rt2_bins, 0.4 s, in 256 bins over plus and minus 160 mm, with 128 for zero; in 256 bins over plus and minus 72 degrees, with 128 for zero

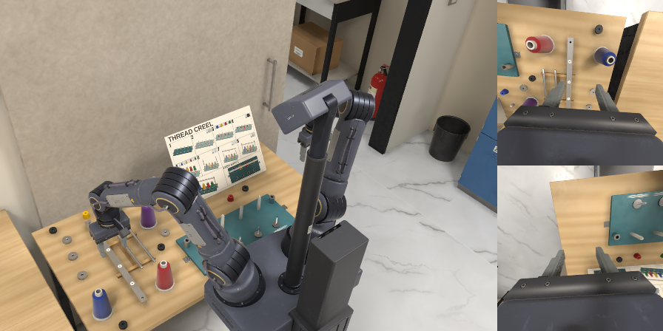R 351 -422 221, 0 0 -100, 0 100 0, 60. L 355 417 222, 0 0 -100, 0 100 0, 60. Base. Camera -654 777 1436, 58 -51 -64, -62 -78 7

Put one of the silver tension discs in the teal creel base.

0 128 128 128 128 128 128 115 165 150 123 128 128 108 115 128 128 128
